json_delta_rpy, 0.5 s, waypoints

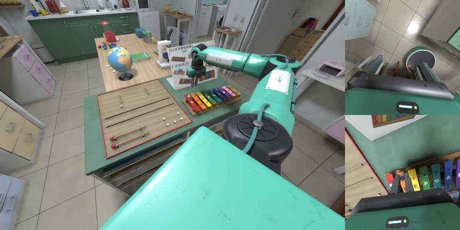R 479 -659 113, 0 -1 -100, -51 -86 1, 13. L 442 445 319, 0 0 -100, 0 -100 0, 110. Base. Head -46 48. Camera 107 -58 578, 46 -48 -75, -72 -69 0

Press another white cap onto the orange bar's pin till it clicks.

{"right": {"position": {"x": -31.8, "y": 26.9, "z": -13.8}, "rotation": {"roll": 0.6, "pitch": 0.0, "yaw": 7.5}, "grip": 0.00}, "left": {"position": {"x": 0.2, "y": 0.6, "z": -0.3}, "rotation": {"roll": 0.0, "pitch": -0.1, "yaw": 0.0}}, "head": {"pan": 0.6, "tilt": 0.0}}
